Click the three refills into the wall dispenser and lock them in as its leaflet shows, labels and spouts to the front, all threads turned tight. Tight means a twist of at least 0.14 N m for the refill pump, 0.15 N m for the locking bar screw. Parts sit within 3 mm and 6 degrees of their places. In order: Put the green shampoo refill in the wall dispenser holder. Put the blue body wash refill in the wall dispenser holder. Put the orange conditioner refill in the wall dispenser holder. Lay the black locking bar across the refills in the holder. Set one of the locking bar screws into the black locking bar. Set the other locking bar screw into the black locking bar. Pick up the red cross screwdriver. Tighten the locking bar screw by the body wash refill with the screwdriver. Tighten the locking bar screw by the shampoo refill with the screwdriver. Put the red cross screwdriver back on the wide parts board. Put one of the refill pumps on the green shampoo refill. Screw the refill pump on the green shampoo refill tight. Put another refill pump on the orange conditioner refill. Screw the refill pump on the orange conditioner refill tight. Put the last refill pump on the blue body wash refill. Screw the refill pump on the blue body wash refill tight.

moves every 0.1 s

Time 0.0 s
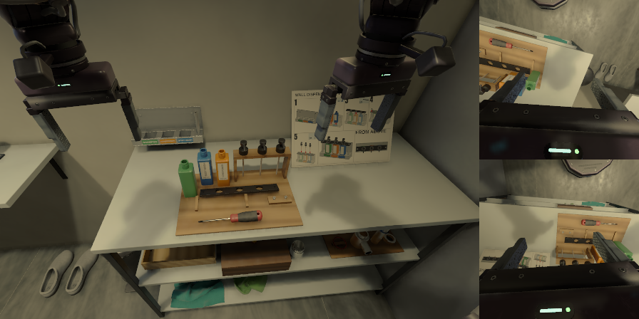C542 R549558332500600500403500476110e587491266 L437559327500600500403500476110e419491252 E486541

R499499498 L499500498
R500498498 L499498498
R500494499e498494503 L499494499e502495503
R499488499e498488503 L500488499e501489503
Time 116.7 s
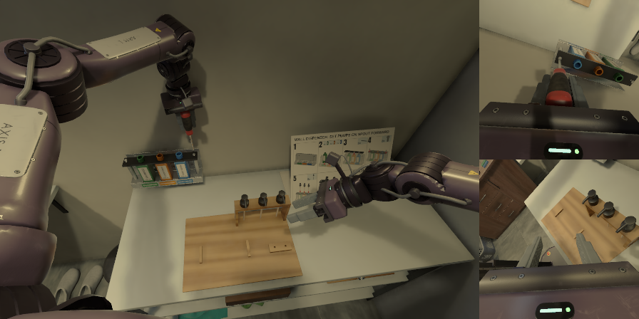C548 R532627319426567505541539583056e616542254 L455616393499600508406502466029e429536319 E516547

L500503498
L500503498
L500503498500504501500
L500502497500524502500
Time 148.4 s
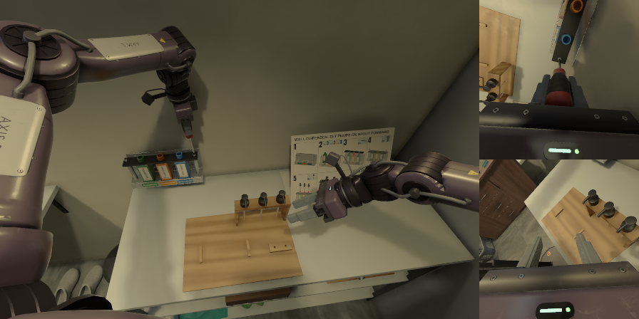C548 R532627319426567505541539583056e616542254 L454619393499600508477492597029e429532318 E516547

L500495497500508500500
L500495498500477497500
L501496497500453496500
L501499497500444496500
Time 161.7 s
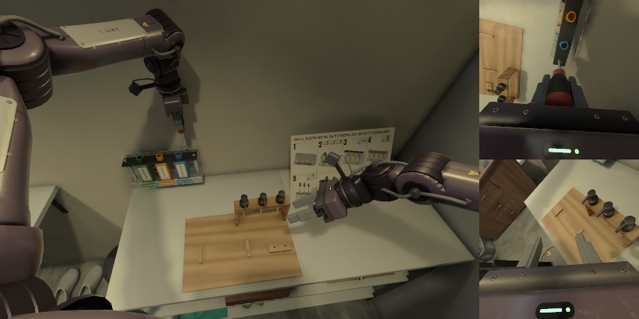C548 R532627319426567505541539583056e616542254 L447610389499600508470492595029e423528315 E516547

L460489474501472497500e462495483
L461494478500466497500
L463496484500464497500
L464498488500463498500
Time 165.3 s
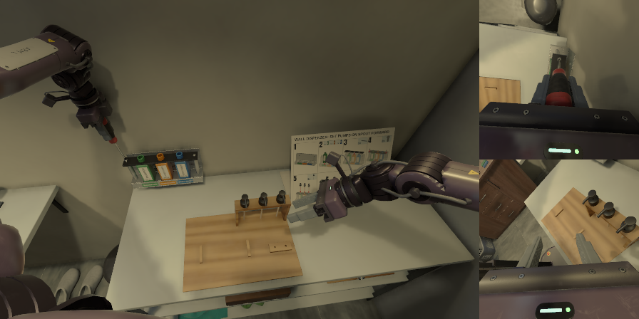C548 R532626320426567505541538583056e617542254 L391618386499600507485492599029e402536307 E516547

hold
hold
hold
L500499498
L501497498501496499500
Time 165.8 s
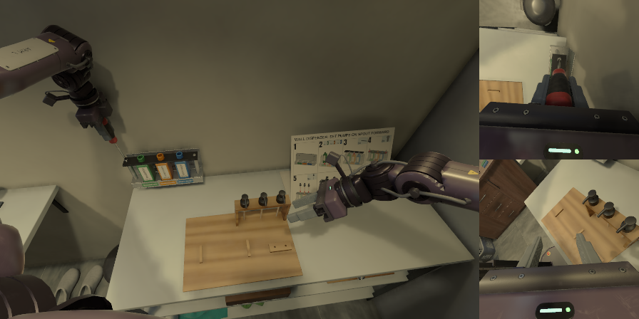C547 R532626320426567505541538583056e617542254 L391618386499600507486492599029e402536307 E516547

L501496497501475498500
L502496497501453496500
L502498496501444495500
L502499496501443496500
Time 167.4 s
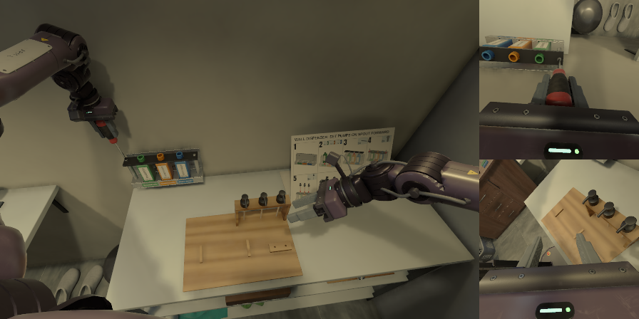C547 R532627320426567505541538583056e617542255 L391618386499600508400499502029e401540307 E516547

L500501498499558505500
L501501498500559505500
L500501498500559504500
L500500499499559504500
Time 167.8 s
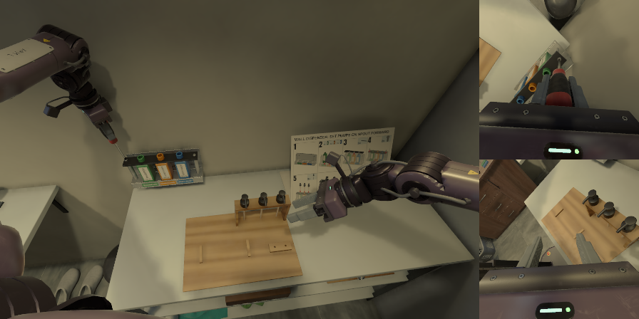C547 R532626320426567505541538583056e617542255 L391618386499600508438493578029e401538307 E516547

L501500499499555504500
L502498498500535503500
L502496498500509501500
L501496497501478498500
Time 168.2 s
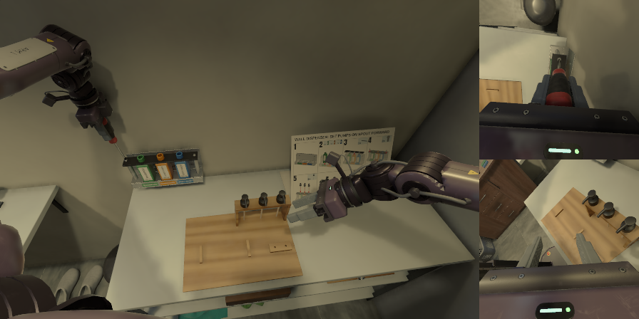C548 R532626320426567505541539583056e617542254 L391618386499600507483493598029e402536307 E516547

L502496497501454496500
L501498496501444495500
L501499497501442495500e504504504
L502499497500442496500
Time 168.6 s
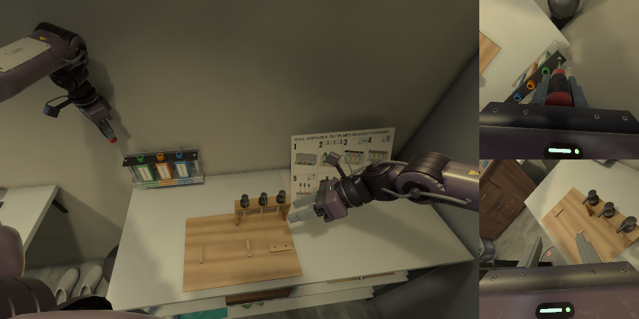C548 R532626319426567505541538583056e617542254 L391617386499600508418495557029e401539307 E516547

L503498497500443496500
L502499497501442496500
L501499497501447496500
L501501497500467497500
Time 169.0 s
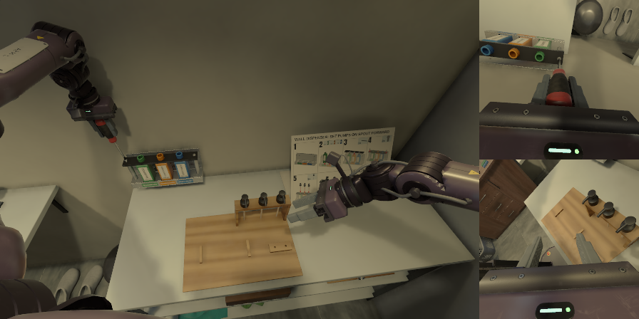C548 R532626319426567505541539583056e617542254 L392617386499600508403501476029e401541307 E516547

L501503497500493499500
L502502497500523502500
L501501497500546504500e505494503
L500501498499556504500
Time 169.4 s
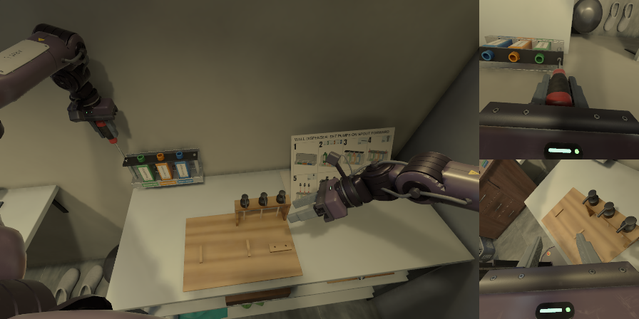C547 R532626320426567505541538583056e617542254 L391618386499600508400499501029e400541307 E516547

L500501498499559505500
L501501498499559505500
L500501499499559504500
L500501499499559504500
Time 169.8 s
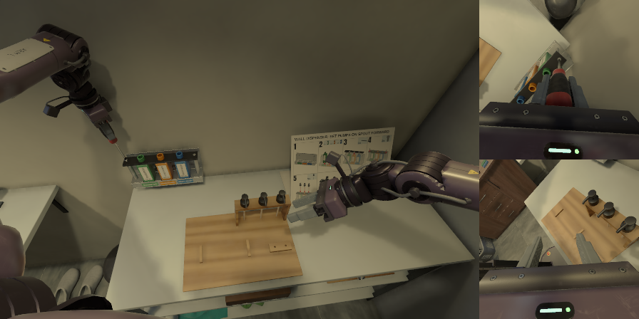C547 R532626320426567505541538583056e617542255 L391618386499600508438493578029e402538307 E516547

L501500498500555504500
L502498498500535503500
L501496498500508501500
L502496498500478498500
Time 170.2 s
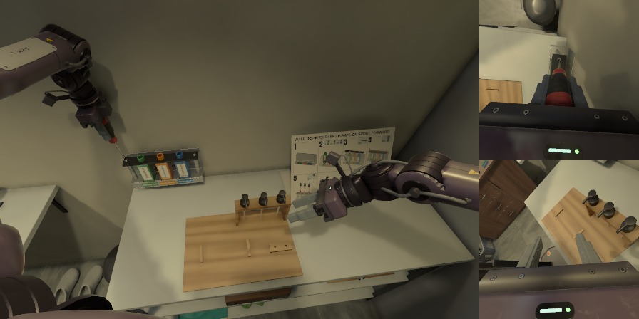C548 R532626320426567505541539583056e617542254 L391618386499600507483492598029e402536307 E516547

L502496497501454496500
L502498496501444496500e501506502
L501498496501443496500e503503503
L501499497501442495500e504505504
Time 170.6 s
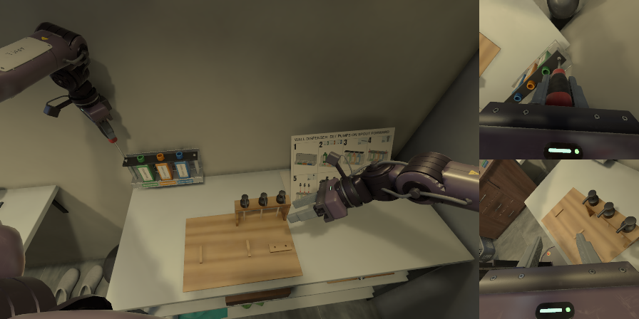C548 R532626319426567505541538583056e617542254 L391617386499600508419494558029e401539307 E516547

L502499497501442495500
L502499497500442496500
L502499498500447496500
L502501498501467497500
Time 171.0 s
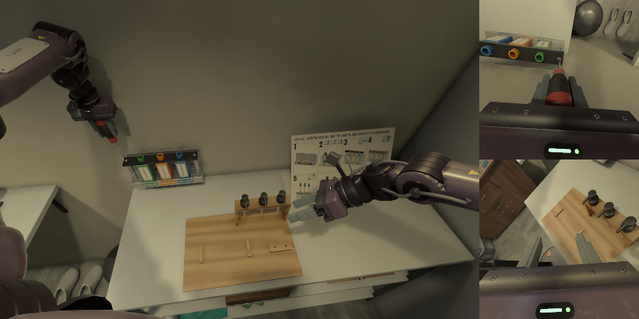C548 R532626320426567505541539583056e617542254 L392617386499600507403501476029e401541307 E516547

L502503497501493499500
L501502497500523502500
L500501498499547504500e507495504
L500501498499556504500
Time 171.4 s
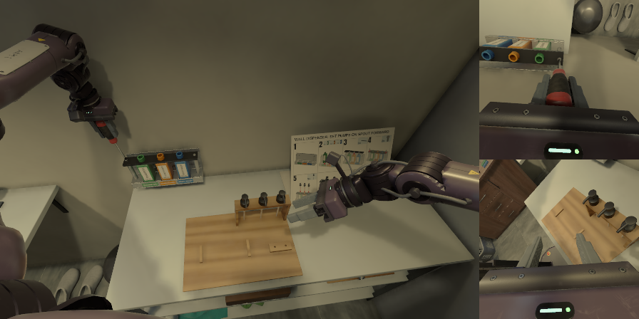C547 R532626320426567506541538583056e617542255 L391618386499600508400499501029e401541307 E516547

L501501498499559505500
L501501498499559505500
L500501498499559504500
L500501498500559504500
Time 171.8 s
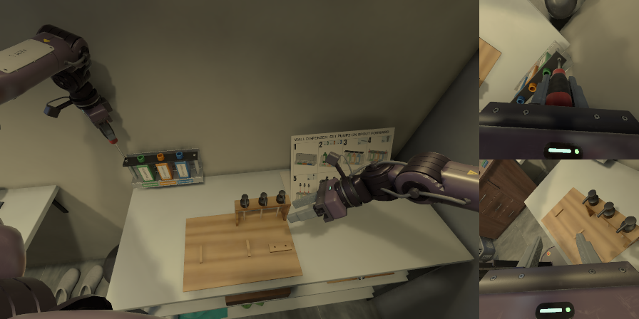C547 R532627320426567505541538583056e617542255 L391618386499600508438493578029e401539307 E516547

L501500499500555504500
L501498499500534503500
L502496498500508501500
L502496498500478498500
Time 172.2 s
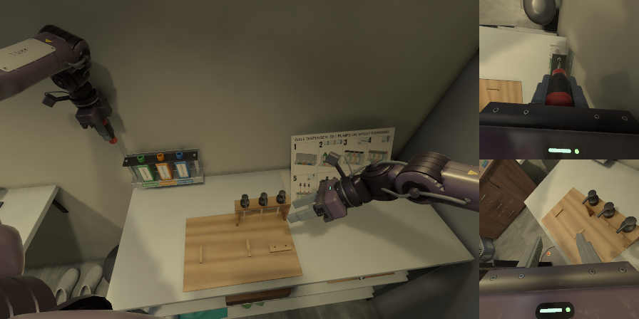C548 R532627320426567505541539583056e617542254 L391618386499600508484492598029e402537307 E516547

L502496497501454496500e503504503
L502498496501444496500e502504502
L502498496501442496500e504504504
L501499497501442495500e505507506
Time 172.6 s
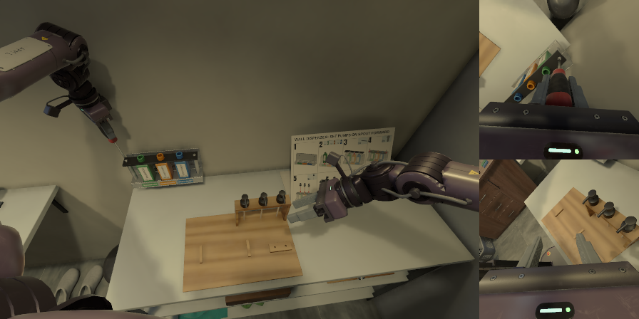C548 R532626319426567505541538583056e617542254 L391617386499600508418494557029e401538307 E516547

L501499497501443495500
L502499498500442496500
L502499497500446496500
L503501497501467497500
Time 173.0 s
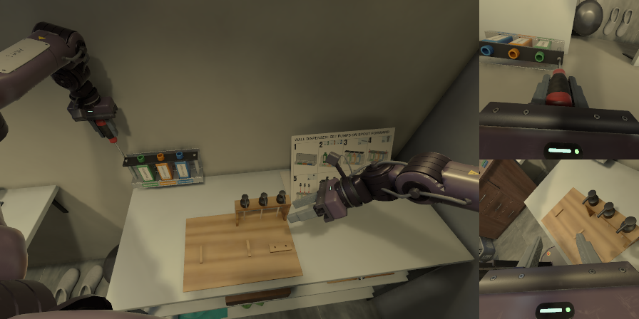C548 R532627320426567505541539583056e617542254 L392618386499600507403501475029e401542307 E516547

L501503497
L501502497500499500500
hold
hold
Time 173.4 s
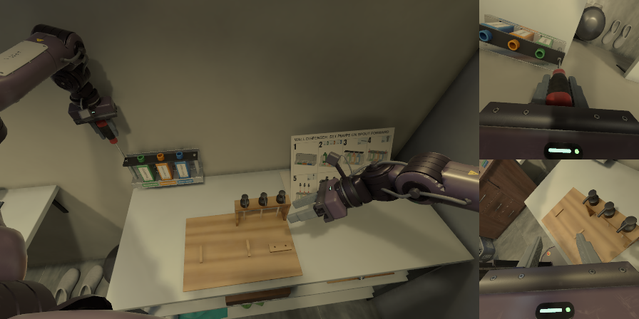C547 R532627320426567506541538583056e617542255 L392618386499600508406502466029e400543307 E516547

L501501498499525502500e507495504
L500501498499550504500
L500501498499558504500
L500501498499559504500
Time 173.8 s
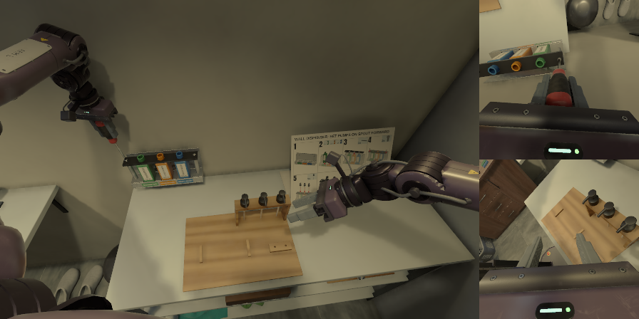C547 R532626320426567505541538583056e617542255 L391618386499600508403497523029e401540307 E516547

L501501498500559505500
L501501498500559505500
L500501499499559504500e507493503
L501500499499555504500
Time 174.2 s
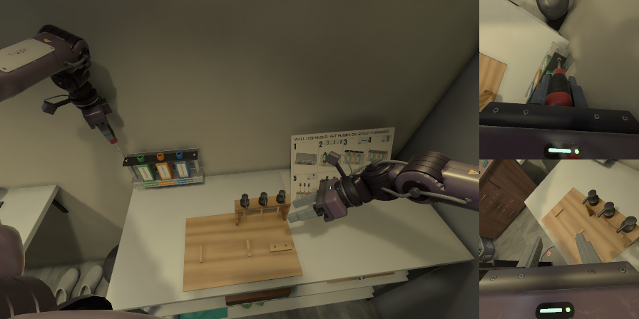C547 R532626320426567505541538583056e617542255 L391618386499600508457492590029e402537307 E516547

L502498499500535503500
L502496498500509500500
L501496498501478498500
L502497497501454496500
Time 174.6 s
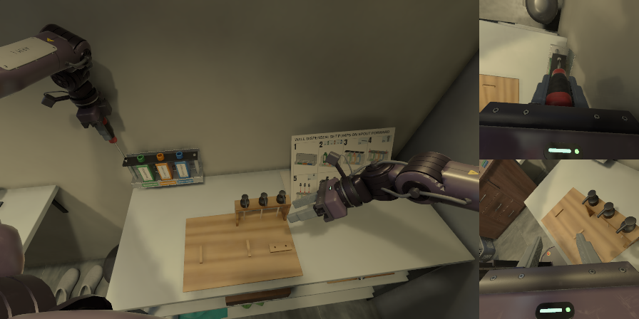C548 R532626319426567505541539583056e617542254 L391618386499600507470493595029e402536307 E516547

L501497496501444496500
L501498496501443496500
L502499497501443495500
L502499497501442495500
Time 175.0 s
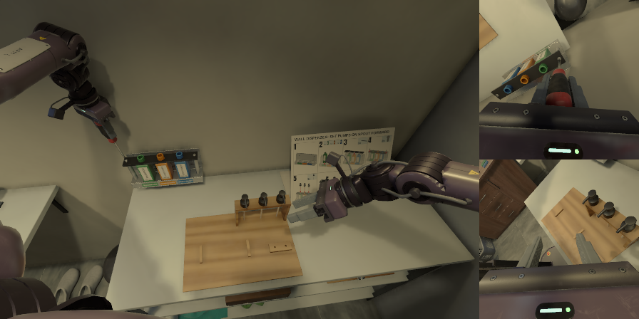C548 R532626320426567505541538583056e617542254 L391617386499600508408496539029e401540307 E516547

L502499498500442496500
L502499498500447496500e508502506
L502501497501467497500
L502503497501492499500
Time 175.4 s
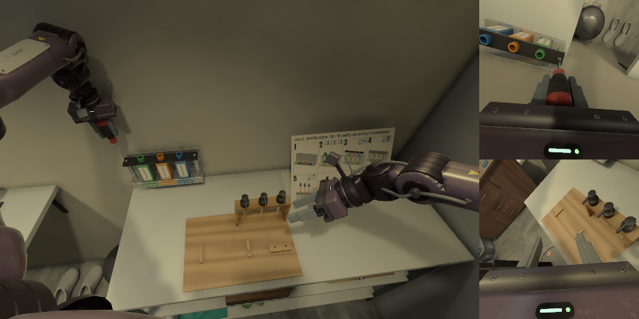C548 R532627319426567505541539583056e617542254 L392618386499600508405502468029e401541307 E516547

L501502497500523502500
L500501498499547504500
L500501498499556504500
L501501498499558505500e506493503
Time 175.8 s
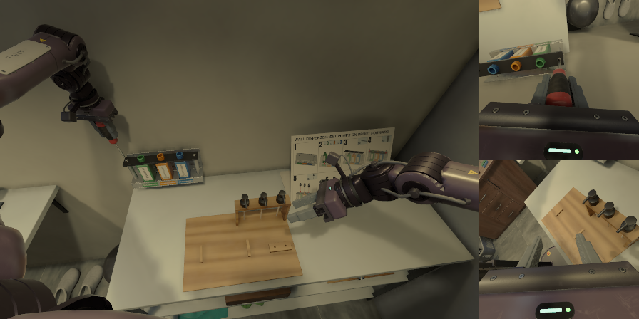C547 R532627320426567505541538583056e617542255 L391618386499600508403498522029e401541307 E516547

L501501498500560505500
L500501498499559504500
L500501499499559504500
L501500499499555504500
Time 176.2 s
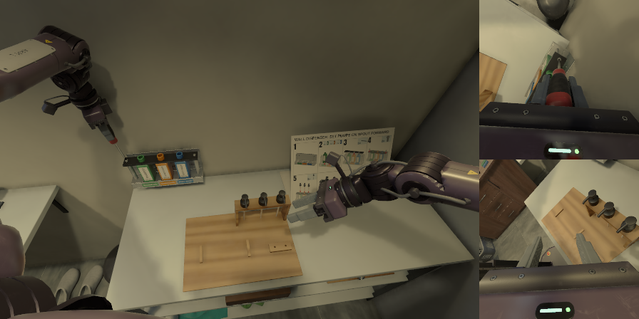C547 R532627320426567505541538583056e617542255 L391618386499600508456493590029e402537307 E516547

L502498499500535503500
L502496498500509501500
L501496497501478498500
L502497497502454496500
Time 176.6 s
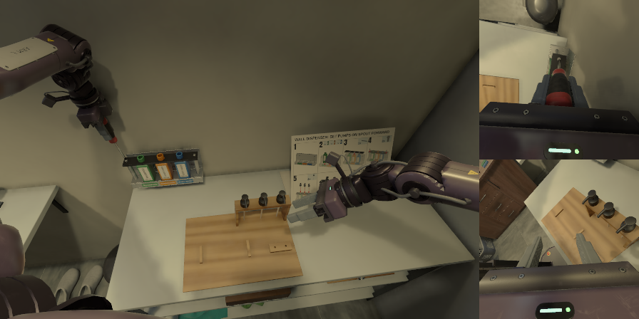C548 R532627319426567505541539583056e617542254 L391618386499600508470492595029e402537307 E516547

L501498496501444495500
L502498496500443495500
L502499497500442495500e506504505
L502499498501442496500
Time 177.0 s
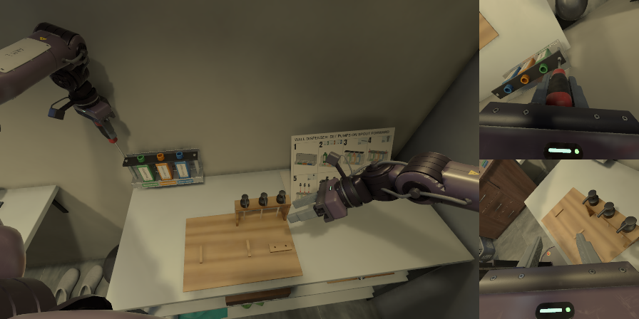C548 R532626320426567505541538583056e617542254 L391618386500600508408497538029e401539307 E516547

L502498498501442496500
L502499497500447496500
L501501497500467497500
L502503497500493499500
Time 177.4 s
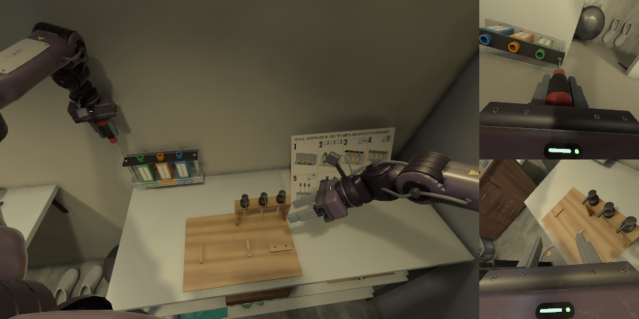C548 R532626319426567505541538583056e617542254 L392618386499600507405502467029e401542307 E516547

L501502497500523502500e504496502
L501501497500547504500
L500501498499556504500
L500501498499558505500
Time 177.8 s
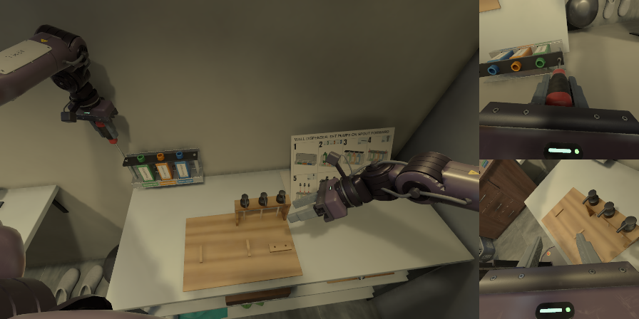C547 R532626320426567506541538583056e617542255 L391618386499600508403497523029e401540307 E516547

L501501498499559505500
L500501498499559504500
L500501499499559504500
L501500499500555504500
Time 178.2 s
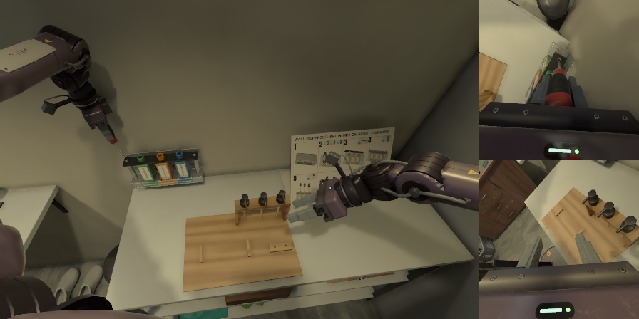C547 R532626320426567505541538583056e617542255 L391618386499600508457493590029e402538307 E516547

L502498498500535503500
L502496498500509501500
L502496498501478498500
L502496497501454496500
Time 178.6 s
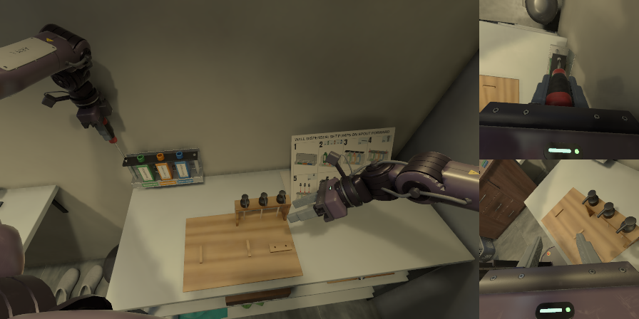C548 R532626319426567505541539583056e617542254 L391618386499600508470492595029e402537307 E516547

L501498496501444495500
L501499496501442495500e503506504
L502499497500442496500e505504504
L502498498500442496500
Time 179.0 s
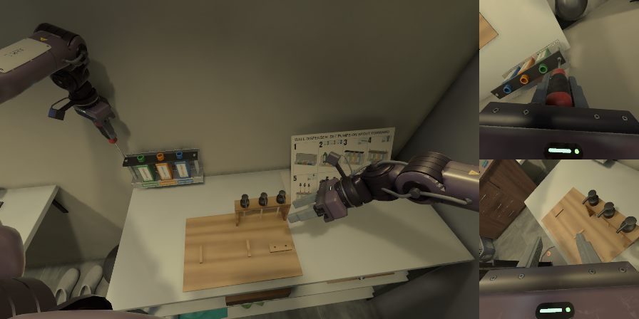C548 R532626320426567505541538583056e617542254 L391618386499600508408496538029e401539307 E516547

L502499498501443495500
L502500497501446496500
L501501497500467498500
L501502497500489499500
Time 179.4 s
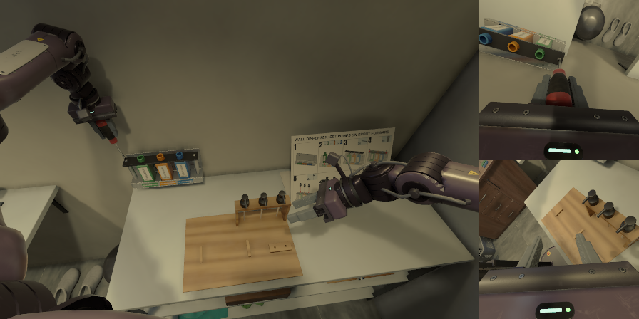C548 R532627319426567505541539583056e617542254 L392618386499600507405501467029e401542307 E516547

L501502497
hold
hold
hold
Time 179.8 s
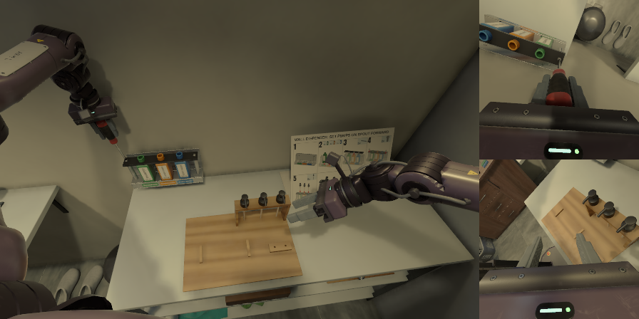C547 R532627320426567505541538583056e617542255 L391619386499600508406502466029e401543308 E516547

L501502498499525502500
L501502498499550504500e505495502
L501501497500558505500
L500501498500558504500
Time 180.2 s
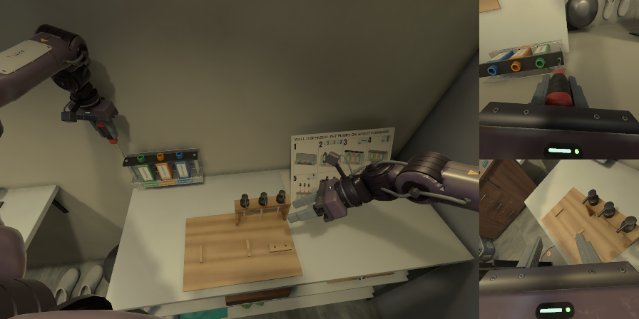C547 R532626320426567505541538583056e617542255 L391618386499600508403497523029e400540307 E516547

L500501499499559504500
L501501499499559505500e508492504
L501501499500559505500
L501500499500555504500
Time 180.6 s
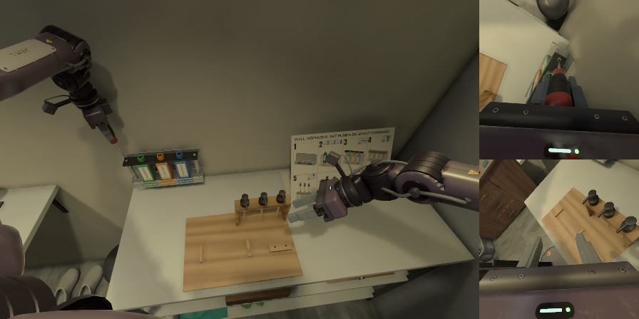C547 R532626320426567505541538583056e617542255 L391618386499600508457492590029e402537307 E516547

L501498499500534502500
L501496498500509500500
L502496498500479498500
L502496497501454497500
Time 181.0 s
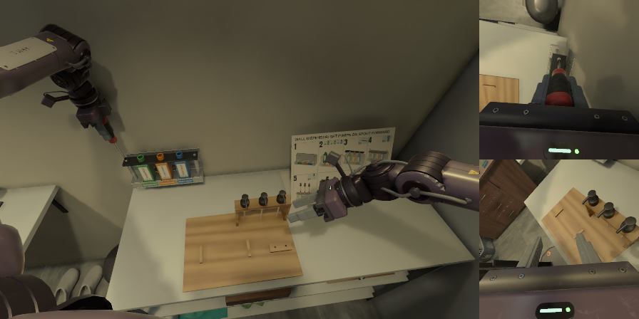C548 R532626320426567505541539583056e617542254 L391618386499600507470493595029e403536307 E516547

L502498496501444496500
L502499496501442495500
L502499497501442495500
L501499497500443496500
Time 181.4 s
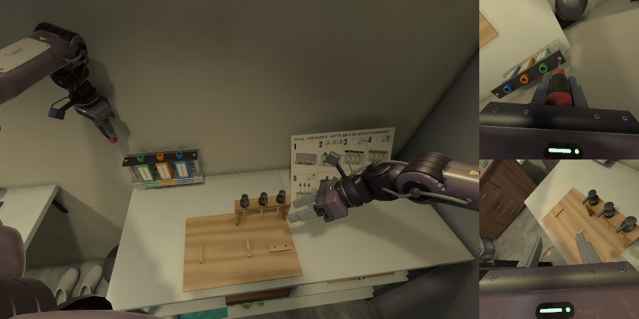C548 R532626320426567505541538583056e617542254 L392617386499600508408496538029e401540307 E516547

L501499497500443496500e506504505
L503499498501446496500
L502500497501466497500
L501503497500493499500
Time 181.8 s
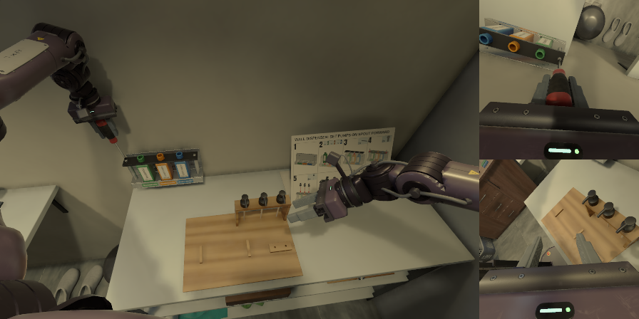C548 R532626319426567505541539583056e617542254 L392618386499600508406502467029e401542307 E516547

L501502497500523502500
L501502497500547504500e505494503
L500501498499556504500
L500501498499558505500
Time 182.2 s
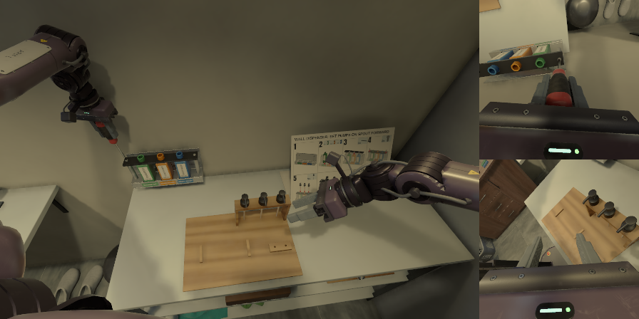C547 R532626320426567505541538583056e617542255 L391618386499600508403497523029e401540307 E516547

L501501499499559505500
L501501499499559505500
L501501499500559504500
L501500498500555504500
